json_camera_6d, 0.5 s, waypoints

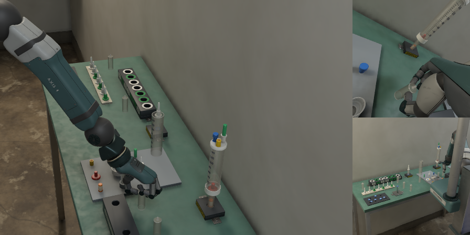R -95 221 1346, -6 83 56, 97 19 -17, 10, tips 17 28 106, 18 62 108, 6 44 74. Base. Camera 980, 6 -83 -56
{"arm": {"position": [-0.095, 0.221, 1.346], "rotation": [0.247, -0.529, 0.812, 0.967, 0.186, -0.174], "gripper": 0.010, "thumb": [0.017, 0.028, 0.106], "index": [0.018, 0.062, 0.108], "middle": [0.006, 0.044, 0.074]}, "base": [0.000, 0.000, 0.000]}

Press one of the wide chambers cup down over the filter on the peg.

{"arm": {"position": [-0.100, 0.178, 1.335], "rotation": [0.230, -0.533, 0.814, 0.972, 0.175, -0.160], "gripper": 0.000, "thumb": [0.018, 0.035, 0.105], "index": [0.019, 0.056, 0.105], "middle": [0.006, 0.044, 0.069]}, "base": [0.000, 0.000, 0.000]}
